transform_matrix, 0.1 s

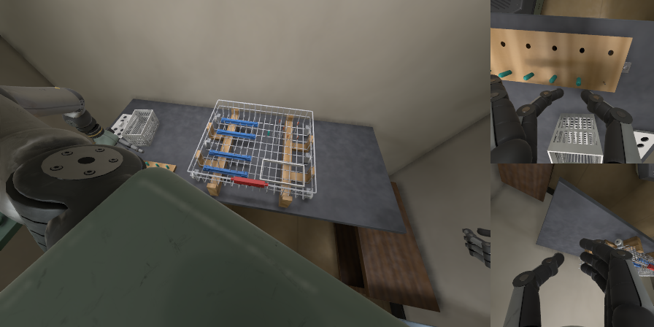R 494 -449 267, 46 45 -77, -81 56 -16, 25, tips 0 -22 145, 23 20 147, 0 21 146, -23 20 147. L 179 786 82, 3 -10 -99, -37 92 -11, 27, tips 0 23 145, 23 -103 129, 0 -21 146, -23 -100 132. Base. Camera 111 39 734, 45 28 -85, 54 -84 0
right matrix: -0.362 -0.810 0.462 0.494 -0.694 0.565 0.447 -0.449 -0.623 -0.159 -0.766 0.267; gripper: 0.025; thumb: 0.000 -0.022 0.145; index: 0.023 0.020 0.147; middle: 0.000 0.021 0.146; ring: -0.023 0.020 0.147
left matrix: -0.927 -0.374 0.031 0.179 -0.375 0.921 -0.101 0.786 0.009 -0.105 -0.994 0.082; gripper: 0.027; thumb: 0.000 0.023 0.145; index: 0.023 -0.103 0.129; middle: 0.000 -0.021 0.146; ring: -0.023 -0.100 0.132
base: 0.000 0.000 0.000

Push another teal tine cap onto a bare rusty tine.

right matrix: -0.362 -0.810 0.462 0.494 -0.692 0.565 0.449 -0.449 -0.624 -0.158 -0.765 0.267; index: 0.023 0.021 0.146; middle: 0.000 0.020 0.146; ring: -0.023 0.021 0.147
left matrix: -0.927 -0.374 0.031 0.176 -0.376 0.922 -0.095 0.789 0.007 -0.100 -0.995 0.074; index: 0.023 -0.102 0.130; ring: -0.023 -0.104 0.128
